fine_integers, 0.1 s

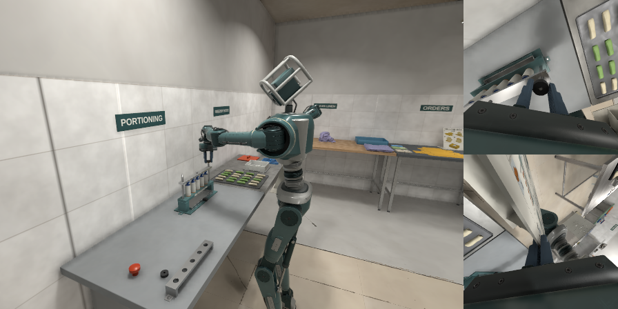R 109 -409 252, -40 61 -68, -87 -1 50, 2. L 547 -69 225, 0 1 -100, -63 -78 -1, 29. Base. Camera -157 1169 638, 38 -89 -25, -92 -40 1
10852,-40867,25211,-17981,21417,12080,246,54745,-6875,22513,-29564,10448,0,2933,0,0,0

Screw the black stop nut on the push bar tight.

10841,-40871,25278,-17975,21429,12110,29,54746,-6875,22613,-30462,7434,10,3933,0,0,0
